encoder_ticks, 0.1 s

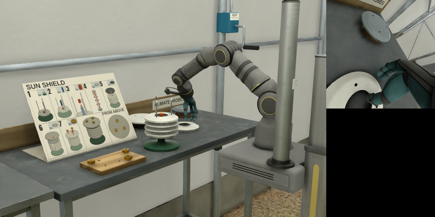R joints -8 43 -17 78 -19 59 84, 550 -101 876, -13 15 -98, 16 -97 -17, 44, tips 13 11 104, 20 67 105, 6 68 105. Torso joints 515. Base. Camera -687 1350 1355, 68 -70 -22, -72 -70 0
1958,2540,1856,2939,1835,2720,2999,44,13,11,104,20,67,105,6,68,105,515,0,0,2048

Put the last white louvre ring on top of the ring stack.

1958,2559,1855,2945,1835,2697,3009,45,13,10,104,20,67,105,5,68,105,515,0,0,2048
